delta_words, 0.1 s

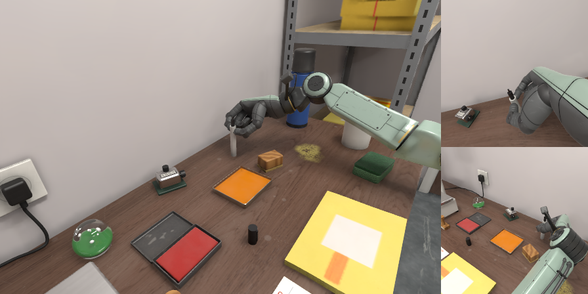R 18 328 655, -68 60 -42, -52 1 86, 3, tips 22 39 129, 25 70 131, 8 53 82, -13 50 73. Camera 1204, -2 49 87, 100 4 0

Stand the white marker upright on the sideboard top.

R down 1 tipaway 0 close 1t501498505i498504507m500500501r500500500
